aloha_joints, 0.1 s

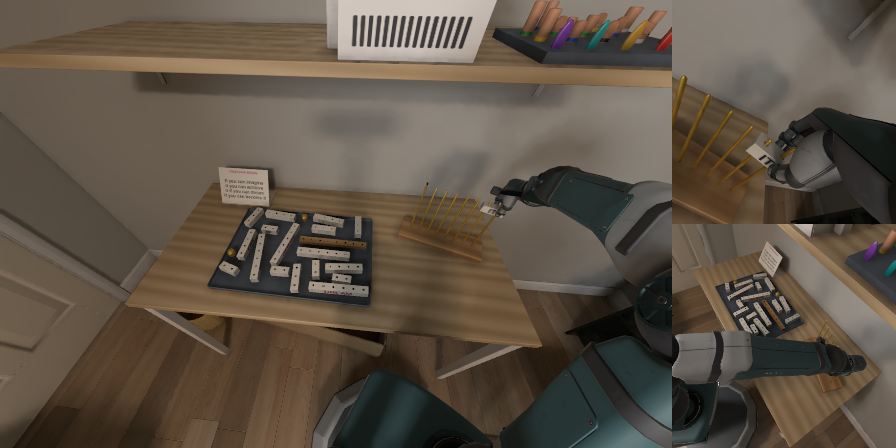R joints -8 18 98 20 2, 666 98 972, 12 3 -99, 99 11 13, 21, tips 15 29 124, 24 65 125, 6 65 126. Torso joints 487. Base. Head 35 49. Camera 4 218 1437, 54 38 -75, 58 -81 0
[-0.135, 0.309, 1.708, 0.351, 0.028, 0.22, 0.015, 0.029, 0.124, 0.024, 0.065, 0.125, 0.006, 0.065, 0.126, 0.487, 0.000, 0.000, 0.000, 0.619, 0.848]

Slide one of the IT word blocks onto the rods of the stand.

[-0.122, 0.325, 1.700, 0.376, 0.169, 0.06, 0.016, 0.032, 0.123, 0.024, 0.063, 0.124, 0.006, 0.062, 0.125, 0.487, 0.000, 0.000, 0.000, 0.619, 0.848]
